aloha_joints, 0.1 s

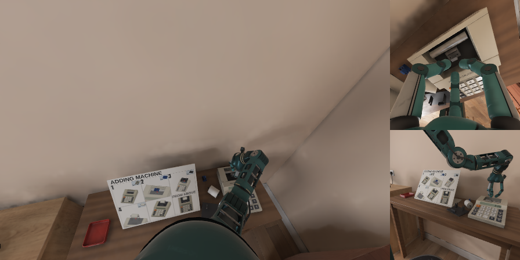R joints 36 32 67 39 -90 105, 517 -234 102, 0 0 -100, -75 -67 0, 20, tips 0 -18 153, 16 9 153, -16 9 152. Torso joints 720. Base. Head 3 45. Camera 113 3 858, 71 3 -70, 4 -100 0
[0.632, 0.565, 1.172, 0.679, -1.566, 1.839, 0.13, 0.000, -0.018, 0.153, 0.016, 0.009, 0.153, -0.016, 0.009, 0.152, 0.720, 0.000, 0.000, 0.000, 0.044, 0.779]

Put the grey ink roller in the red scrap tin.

[0.633, 0.569, 1.157, 0.683, -1.553, 1.830, 0.14, 0.000, -0.018, 0.153, 0.016, 0.009, 0.153, -0.017, 0.009, 0.153, 0.720, 0.000, 0.000, 0.000, 0.044, 0.780]
